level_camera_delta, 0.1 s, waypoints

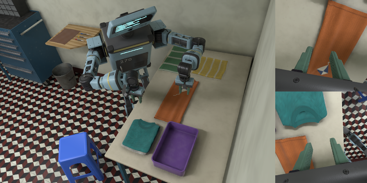R -156 1129 1042, 0 100 0, -92 0 38, 40. L 165 1130 1082, 0 100 0, -93 0 38, 40. Base. Camera 2118, -10 70 70, 99 13 0

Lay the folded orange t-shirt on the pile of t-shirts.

R528516526500478500500 L506516512500478500500 B501501500
